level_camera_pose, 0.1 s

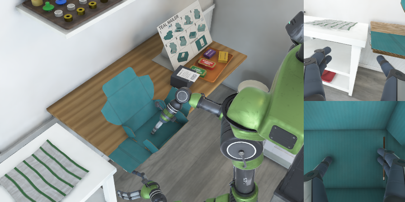R 44 1320 1139, -29 92 25, 59 -3 81, 111, tips 0 -65 146, 12 63 147, -12 65 146. L -110 1365 818, -87 22 45, 46 0 89, 111, tips 0 65 146, 12 -63 147, -12 -64 147. Base. Camera 2221, 0 71 70, 100 0 0
R511830535471592525559497581111t500500500i500500500m500500500 L472841455413522545546500589111t500500500i500500500m500500500 B500500500

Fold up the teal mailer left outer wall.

R511832535472593525558496581110t500501500m500498501 L472835456414523545546497589088t500488500i500512500m500512500
